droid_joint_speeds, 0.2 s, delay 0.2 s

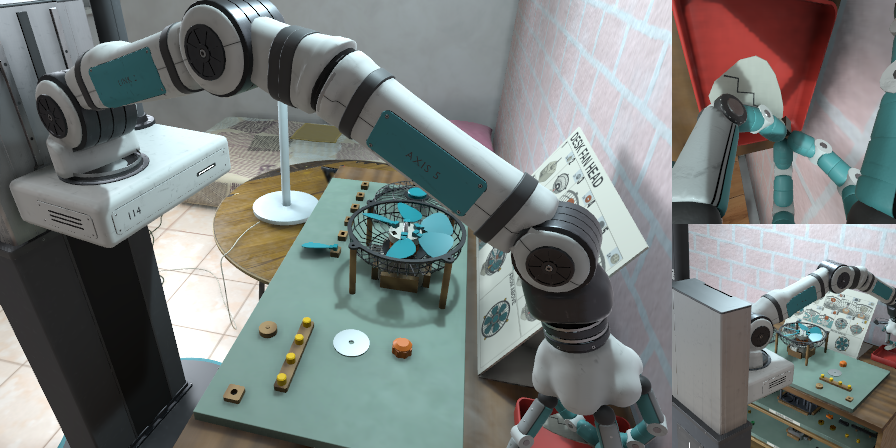R joints 7 63 53 0 40 30, 870 -100 90, 40 -5 -92, 72 -59 35, 5, tips 0 -10 132, 110 -36 131, 7 9 134, -7 8 134, -111 -36 130. Torso joints 674. Base. Camera 731 -505 567, -35 78 -52, 91 41 0

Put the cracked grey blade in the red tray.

[0.00, 0.00, -0.01, 0.00, 0.00, 0.00, 1.00, 0.000, 0.000, 0.000, 0.000, 0.000, 0.000, 0.000, 0.000, 0.000, 0.000, 0.000, 0.000, 0.000, 0.000, 0.000, 0.000, 0.000, 0.000, 0.00]
